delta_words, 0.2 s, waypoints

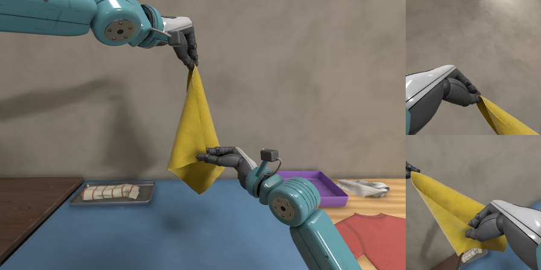R 1 212 430, -97 0 25, 25 0 97, 0, tips 15 39 125, 22 51 126, 4 48 126. L -24 -7 488, 31 71 64, -30 71 -64, 0, tips 14 -39 125, 19 -49 125, 5 -50 125. Base. Head 0 20. Camera 1312, 0 34 94, 100 0 0

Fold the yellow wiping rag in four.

R right 0 tipaway 0 open 1t502520493i498488495m501493496 L right 0t503480493i500513495m500505498 B500500500
